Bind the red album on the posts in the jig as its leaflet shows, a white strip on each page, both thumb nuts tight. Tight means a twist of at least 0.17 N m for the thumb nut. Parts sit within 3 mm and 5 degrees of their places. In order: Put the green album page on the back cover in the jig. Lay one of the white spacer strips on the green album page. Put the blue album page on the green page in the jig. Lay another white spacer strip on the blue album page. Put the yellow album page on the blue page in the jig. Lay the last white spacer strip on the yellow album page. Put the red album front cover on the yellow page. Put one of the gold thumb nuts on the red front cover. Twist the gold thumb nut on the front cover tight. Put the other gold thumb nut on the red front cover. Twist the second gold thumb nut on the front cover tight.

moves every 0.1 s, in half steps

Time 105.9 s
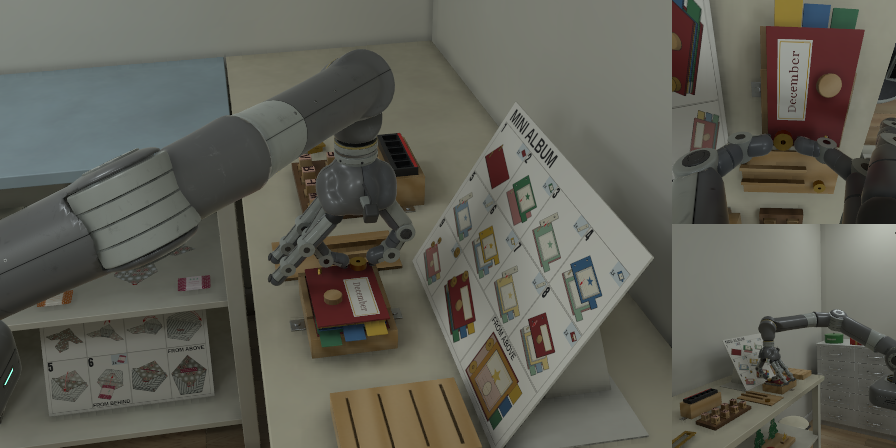C531 R502671506500600500402500481025t500474657i530623659m500523660r470618663e448598424

R500500500500490500500r500505496
R500500500r500505496
Rr500503497e503506497
hold
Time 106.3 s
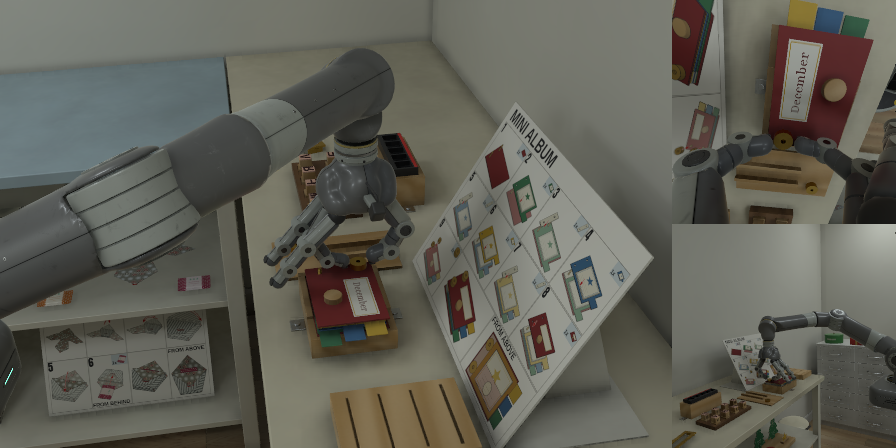C531 R502671507500600500403500476025t500474657i530624657m500523660r470623659e448599424

Rr500502498
hold
R500500500500502500500t500505500m500496500
R500500500500506500500
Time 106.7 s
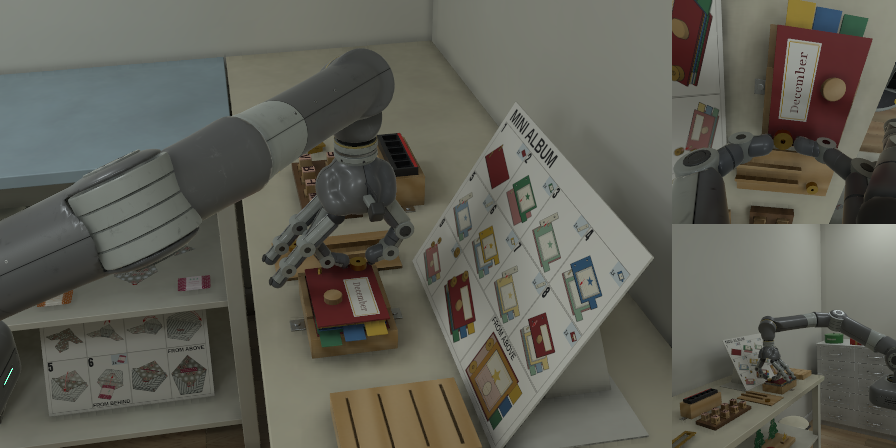C531 R502671507500600500403500477021t500476657i530624657m500521660r470625657e448599424

R500500500500526500500m500496500
R500500500500560500500t500499500m500500501
R498500499500586500500t500501499i500498502m500496498r500498502e501504496
R500500500500596500500i500495504r500495504
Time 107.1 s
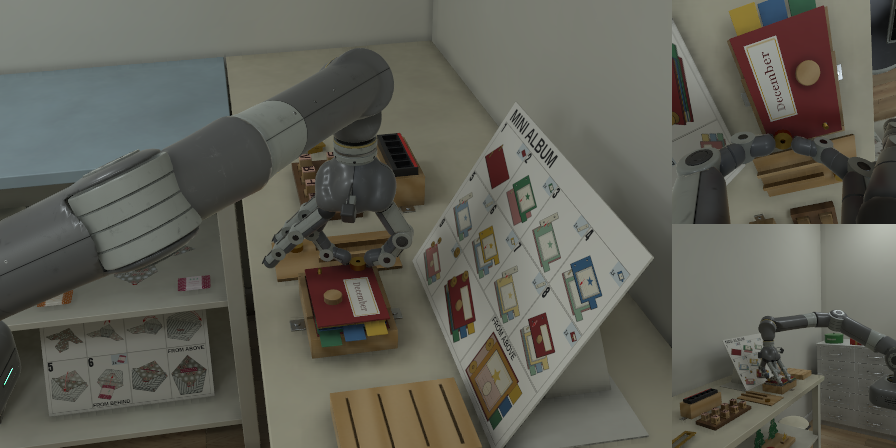C531 R502671507500600500404500527018t500477657i530624658m500518659r470624658e448599424

R500502500500596500500t500503499i500494505m500495498r500494505e502504501
R500500500498596499500i500495504m500496499
R500500500500596500500i500497503r500497503e504506501
R500502500500594500500i500497502r500497502
